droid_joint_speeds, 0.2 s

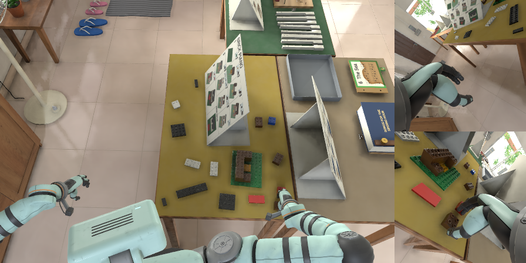R joints 70 130 -118 131 3 -24 117, 270 -518 819, 0 0 -100, 93 -37 0, 45, tips 12 10 104, 18 68 106, 4 68 105. L joints 52 80 -41 132 86 -69 52, 447 201 917, 0 0 -100, -82 57 0, 39, tips 12 -13 104, 18 -65 105, 3 -65 105. Torso joints 196. Base. Camera -40 -119 2014, 50 -11 -86, -22 -98 0

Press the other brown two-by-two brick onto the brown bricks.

[0.24, -0.14, -0.35, -0.11, -0.31, -0.04, 0.22, 0.54, 0.000, 0.022, 0.000, 0.000, -0.022, 0.000, 0.000, -0.026, 0.000, 0.00, 0.00, 0.00, 0.00, 0.00, 0.00, 0.00, 0.51, 0.000, 0.000, 0.000, 0.000, 0.000, 0.000, 0.000, 0.000, 0.000, 0.000, 0.000, 0.000, 0.00]
